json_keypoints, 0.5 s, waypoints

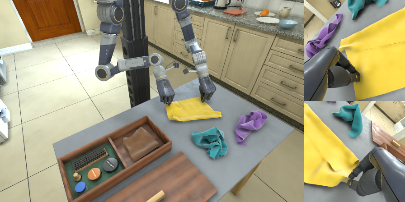R 415 -92 53, 5 -1 -100, 98 -18 5, 0, tips 14 34 124, 17 47 124, 7 45 63, -10 43 56, -22 42 51. L 467 117 15, -2 0 -100, -99 15 2, 0, tips 13 -43 125, 17 -50 125, 7 -44 66, -10 -40 58, -21 -41 52. Base. Camera 954 -519 654, -65 39 -65, 53 85 -3
{"right": {"points": [409.2, -91.4, 172.5, 405.6, -90.3, 52.2, 425.2, -93.8, 53.2], "thumb": [13.8, 34.1, 124.3], "index": [17.4, 46.8, 124.2], "middle": [6.6, 45.1, 62.5], "ring": [-10.1, 43.2, 55.7], "little": [-21.7, 41.7, 51.1]}, "left": {"points": [469.8, 117.6, 134.7, 457.6, 118.7, 15.0, 477.4, 115.7, 14.6], "thumb": [12.6, -42.8, 125.4], "index": [16.8, -50.1, 125.2], "middle": [6.7, -44.2, 65.6], "ring": [-9.5, -40.0, 57.8], "little": [-21.5, -40.6, 52.5]}, "base": [0.0, 0.0, 0.000]}

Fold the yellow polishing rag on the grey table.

{"right": {"points": [409.8, -90.7, 172.3, 406.1, -89.7, 51.9, 425.8, -93.3, 53.0], "thumb": [16.6, 51.8, 118.4], "index": [20.4, 30.3, 116.1], "middle": [6.6, 44.6, 62.9], "ring": [-10.0, 42.8, 55.7], "little": [-21.3, 41.5, 51.3]}, "left": {"points": [470.1, 119.5, 138.1, 457.2, 121.3, 18.4, 477.6, 118.3, 17.9], "thumb": [17.8, -72.6, 112.4], "index": [22.7, -22.7, 110.4], "middle": [6.6, -45.3, 62.8], "ring": [-9.7, -42.8, 55.9], "little": [-21.6, -41.9, 50.9]}, "base": [0.1, 0.3, 0.000]}
